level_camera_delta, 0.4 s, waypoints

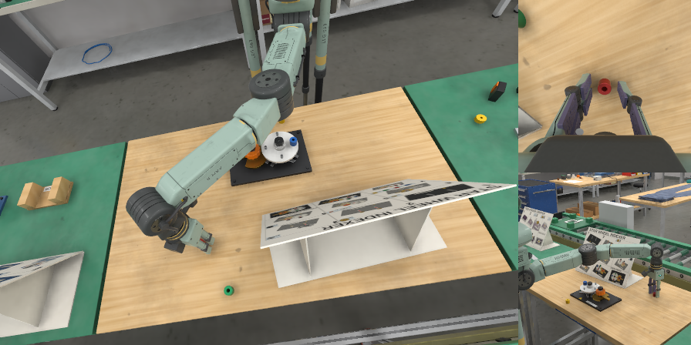R -257 650 162, 0 100 0, -97 0 24, 44. Base. Camera 674, -12 86 49, 99 14 0

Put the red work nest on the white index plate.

R500500500500500500460
